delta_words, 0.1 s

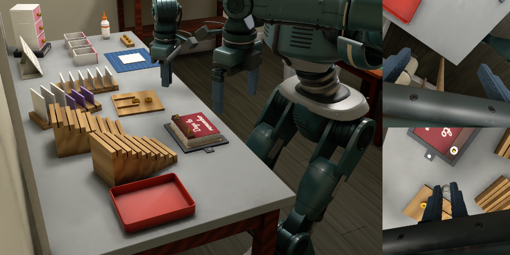R -69 522 1157, -1 100 1, -32 1 -95, 14. L 98 424 851, 0 100 -1, 67 1 74, 110. Base. Camera 1464, 0 51 86, 100 0 0

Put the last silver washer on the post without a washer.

R right 21 down 18 near 49 ccw 8 close 7 L right 0
